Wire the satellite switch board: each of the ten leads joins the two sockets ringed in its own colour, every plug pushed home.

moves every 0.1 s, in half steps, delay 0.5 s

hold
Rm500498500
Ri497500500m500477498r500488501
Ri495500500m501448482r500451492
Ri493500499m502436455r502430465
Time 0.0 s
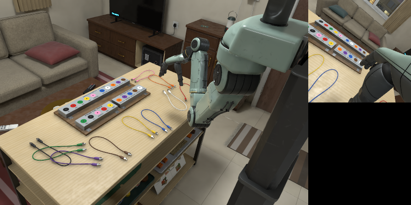C535 R537661547500600500423500563115t519487648i527625649m505626650r484626645e568667475

Rm502453450r503440438
Rm502480464r504472445
hold
Rm500498492r500500491
Ri500501500m500500494
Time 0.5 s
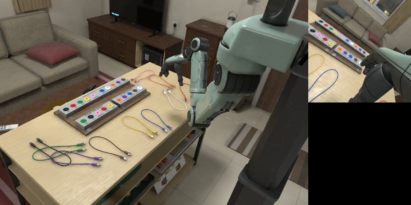C535 R537661547500600500423500563099t519487648i524624649m506586640r483592643e568667475

R500498500t500503501i500497500m500500496
R500496500t500507501i500494500r500500499
R500494500t500510501i500491500
Rt500511500i500490500
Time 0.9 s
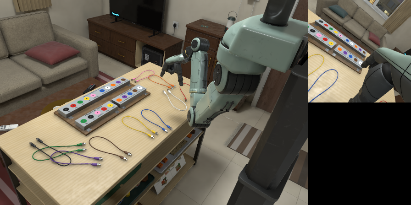C535 R537661547500600500423500563081t520487647i520621650m508553595r487548582e568667475

Rt500510500i500490500
Rt500510500i500489498
Rt500510500i500489492
Rt500510495i501490486
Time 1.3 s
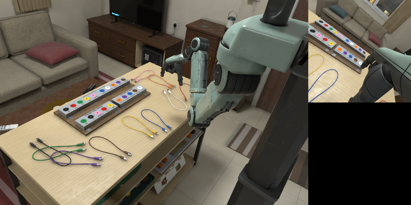C535 R537660547500600500423500563073t520492649i520616650m508553590r487548580e568667475

Rt501511488i502491483 B500500499
Rt501510484i502492488 B499500495
Rt501507487i501491495 B498500488
Rt501507491i501490499 B497500481
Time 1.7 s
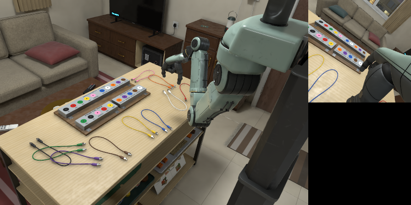C535 R537660547500600500423500563053t520505649i520601649m508553590r487548580e568667475

Rt501508495i501495500 B496500475
R502500500t501510498i501495500 B495500470
Rt500508499i500496500 B495500465
Rt500504500 B494500460
